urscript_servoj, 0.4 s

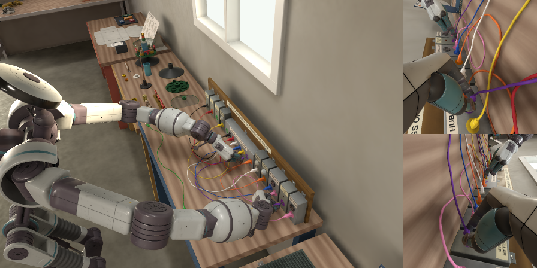R joints 118 50 -125 66 8 32 18, 941 -383 52, 77 6 -63, -6 100 3, 0, tips 22 44 153, 24 72 156, 9 56 80. L joints 88 26 -73 81 49 -33 -42, 933 -39 52, 75 5 -66, -9 100 -3, 0, tips 18 -45 155, 24 -72 157, 9 -56 79. Torso joints 461. Base. Camera 375 -1187 1194, 24 76 -61, 93 -35 -7
servoj([2.0621, 0.8658, -2.1894, 1.1564, 0.1365, 0.5542, 0.3161]) # right
rq_move(255) # right
set_thumb([0.022, 0.044, 0.153]) # right
set_index([0.024, 0.072, 0.156]) # right
set_middle([0.009, 0.056, 0.080]) # right
servoj([1.5372, 0.4559, -1.2685, 1.4150, 0.8513, -0.5704, -0.7247]) # left
rq_move(255) # left
set_thumb([0.018, -0.045, 0.155]) # left
set_index([0.024, -0.072, 0.157]) # left
set_middle([0.009, -0.056, 0.079]) # left
set_torso([0.461])
set_base([0.000, 0.000, 0.0000])

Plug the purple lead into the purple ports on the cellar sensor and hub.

servoj([2.0545, 0.8506, -2.1850, 1.1291, 0.1380, 0.5646, 0.3205]) # right
set_thumb([0.024, 0.051, 0.151]) # right
set_index([0.026, 0.065, 0.153]) # right
servoj([1.5417, 0.4449, -1.2691, 1.3895, 0.8569, -0.5656, -0.7307]) # left
set_thumb([0.023, -0.058, 0.151]) # left
set_index([0.026, -0.059, 0.153]) # left
